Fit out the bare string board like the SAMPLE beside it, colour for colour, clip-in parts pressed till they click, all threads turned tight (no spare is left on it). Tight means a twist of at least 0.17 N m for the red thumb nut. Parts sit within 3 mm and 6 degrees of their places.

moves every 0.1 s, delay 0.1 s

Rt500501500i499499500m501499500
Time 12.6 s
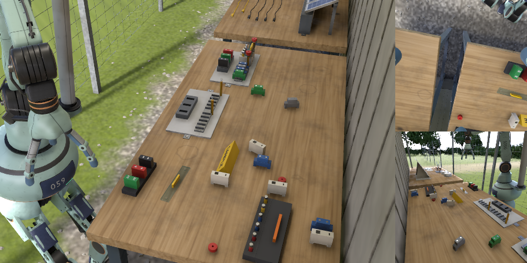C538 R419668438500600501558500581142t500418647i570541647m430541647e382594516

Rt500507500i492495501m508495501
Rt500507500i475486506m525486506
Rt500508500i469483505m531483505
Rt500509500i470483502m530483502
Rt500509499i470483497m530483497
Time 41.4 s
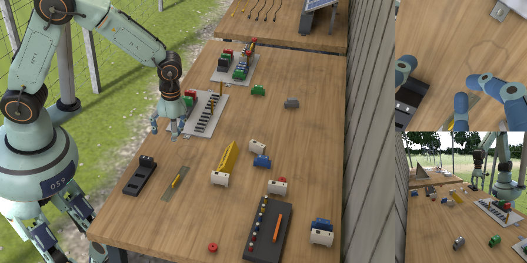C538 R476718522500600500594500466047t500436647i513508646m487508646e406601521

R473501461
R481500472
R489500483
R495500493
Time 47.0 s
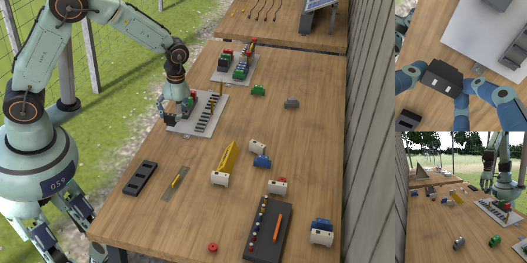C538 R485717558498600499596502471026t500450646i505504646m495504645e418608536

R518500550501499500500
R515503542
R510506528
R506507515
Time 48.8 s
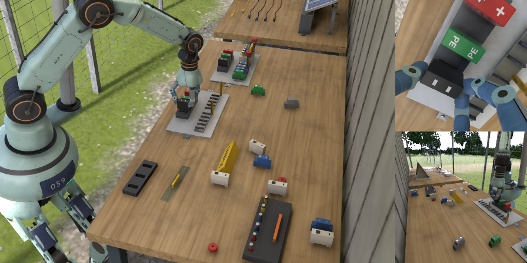C538 R493723580498600500596502473025t500450646i505504645m495504645e427616546

R500506500
R500508500
R500509500
R500510500
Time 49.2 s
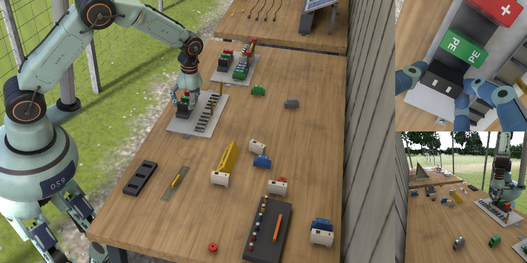C538 R493725580498600500596502473025t500451646i505504645m495504645e428617547

R500514500
R500517500
R501519501
Rm534479465
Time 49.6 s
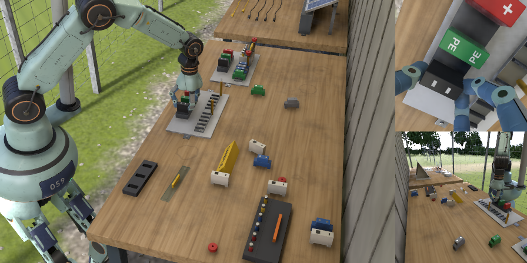C538 R493726580497600501596503473025t500450646i505504645m496504645e429618547

hold
R500511500
R500507500
R500504501
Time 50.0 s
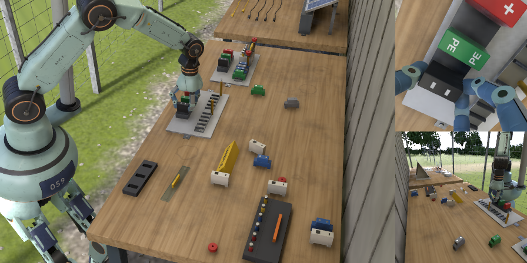C538 R493727580497600501596503473025t500450646i505504645m496504645e429618547

R500501501
hold
hold
Rt500514499i479486482m521487483
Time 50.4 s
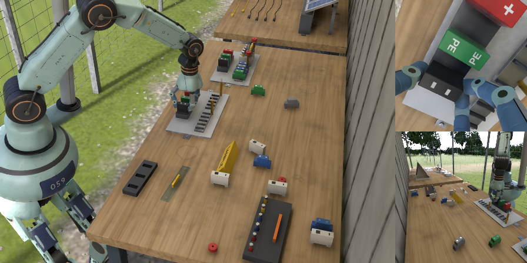C538 R493726580497600500596503473025t500450646i505504645m495504645e429618547

Rt500481499i509504501m491504501
Rt500476497
Rt500473495m492504502
Rt500493500m495503502
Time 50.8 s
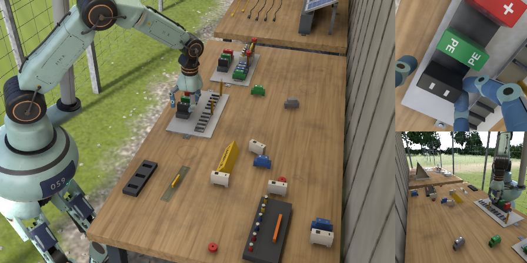C538 R493727580498600500596502473050t500428643i512507646m488507646e429618547

Rt500507503m498501501
Rt500512503
Rt500508502
hold
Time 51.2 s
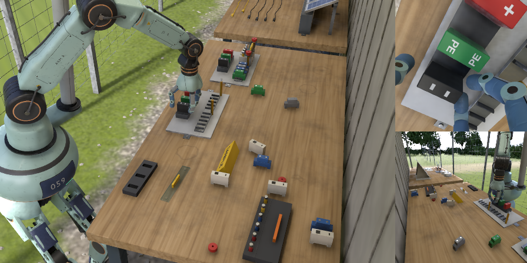C538 R493727580498600500596502473048t500436646i513508646m487508647e429618547

hold
R501498499
R502495499
R502490500
R500487500
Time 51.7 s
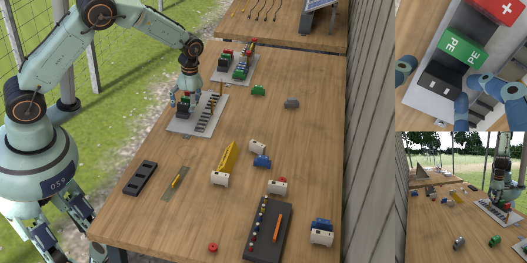C538 R494724580498600500596502473047t500437647i513508646m487508647e428617547

R499486500
R500487500
hold
R500498500
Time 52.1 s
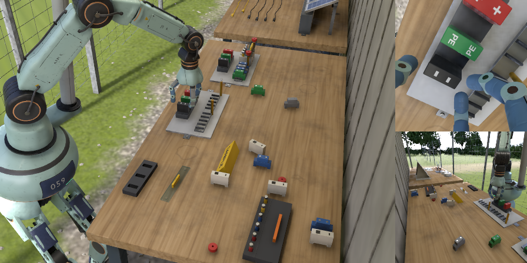C538 R494719580498600500596502473047t500437647i513508646m487508647e426615546

hold
hold
Rt500492500i502501500m498501500
hold
Rt500492500
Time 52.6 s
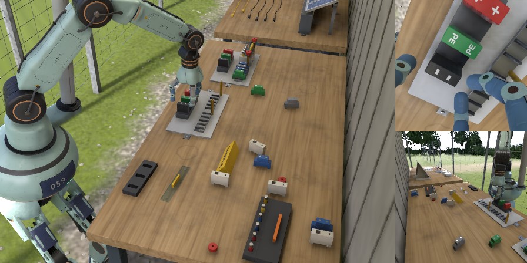C538 R494719580498600500596502473054t500430647i515509646m485509647e426615546

Rt500492500
hold
hold
hold
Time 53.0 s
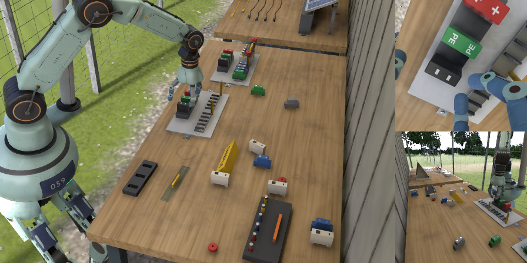C538 R494719580498600500596502473059t500423647i515509646m485509647e426615546

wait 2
R506496505
R514490512500499499500
R526483523500498499500
R535477531500497499500
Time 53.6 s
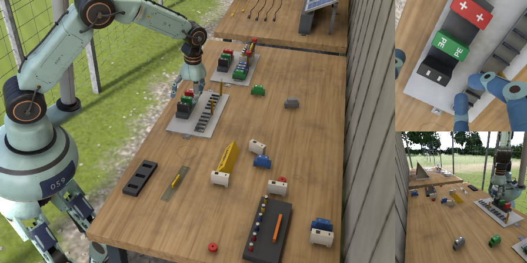C538 R500715585499600500597501474059t500423647i515509646m485509647e429619549

R537475533
R533478530500498499500
R524484522500498499500
R515490513
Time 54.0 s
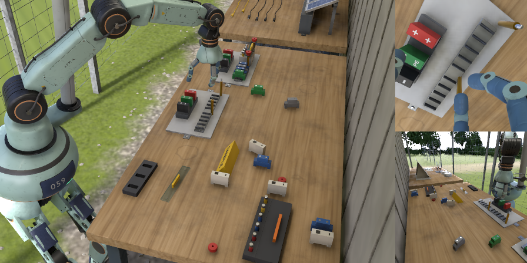C538 R514706597499600500597500478059t500423647i515509646m485509647e438631558

R507495506
hold
hold
hold
R501500500 B501501500
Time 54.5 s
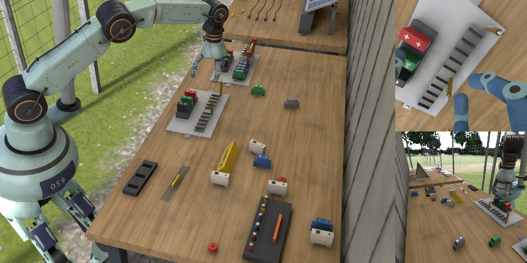C538 R516705599500600500597500478059t500423647i515509646m485509647e439633560

B503505500
B507511500
B511517500
B514521500
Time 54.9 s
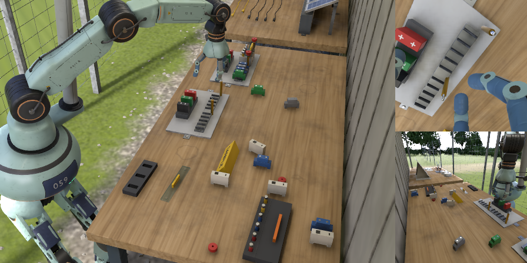C538 R520704601500600500597500478059t500423647i515509646m485509647e444634561

B517526500
R500500500 B519529500
B521532500
B522534500
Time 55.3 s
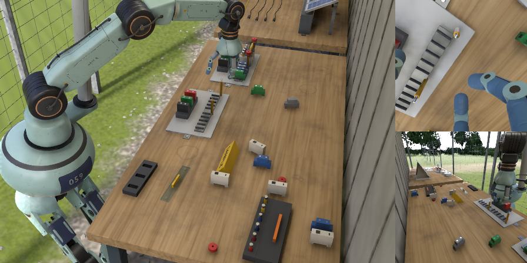C538 R536705607500600500597500478059t500423647i515509646m485509647e457633567

B523536500
B523536500
B523535500
B522534500
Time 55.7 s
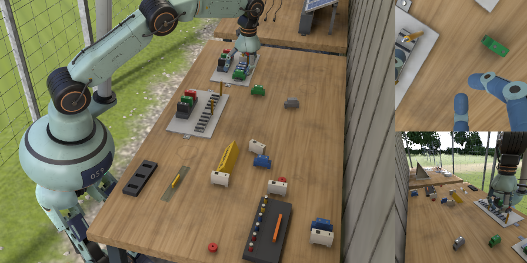C538 R552705613500600500597500478059t500423647i515509646m485509647e475633574

B521532500
B518528500
B516524500
B513520500
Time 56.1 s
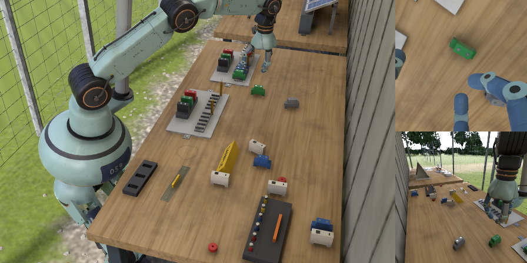C538 R567705619500600500597500478059t500423647i515509646m485509647e489634579

B510515500
B506509500
B502504500
hold
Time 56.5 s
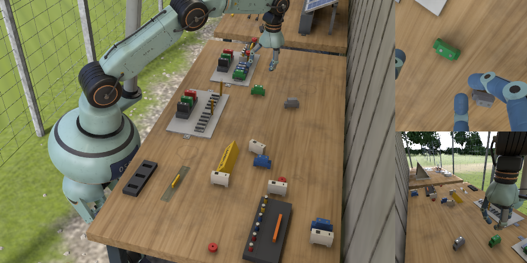C538 R571705620500600500597500478059t500423647i515509646m485509647e494634581

hold
hold
hold
R500508500
